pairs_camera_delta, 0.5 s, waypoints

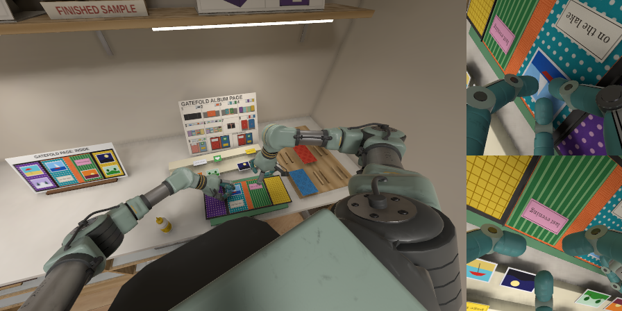R 119 94 698, -10 67 73, -97 10 -23, 36, tips 0 -26 132, 22 13 133, -23 13 133. L -14 160 726, 73 32 60, -15 94 -32, 12, tips 0 13 145, 13 -7 147, -12 -7 146. Base. Head -29 49. Camera 685, 0 -66 -75

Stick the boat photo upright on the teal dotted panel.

R: position x=+0 y=+0 z=+0 rotation rx=-0.3 ry=+0.7 rz=+0.5 grip=+1 thumb thumb_x=+0 thumb_y=+0 thumb_z=+0 index index_x=+0 index_y=+0 index_z=+0 middle middle_x=+1 middle_y=+0 middle_z=+0 | L: position x=+17 y=-8 z=-1 rotation rx=+0.1 ry=-0.3 rz=+0.2 grip=+3 thumb thumb_x=+0 thumb_y=+3 thumb_z=+1 index index_x=+0 index_y=+0 index_z=+0 middle middle_x=-1 middle_y=+0 middle_z=+0 | base forward=+0 left=+0 turn_left=+0.0
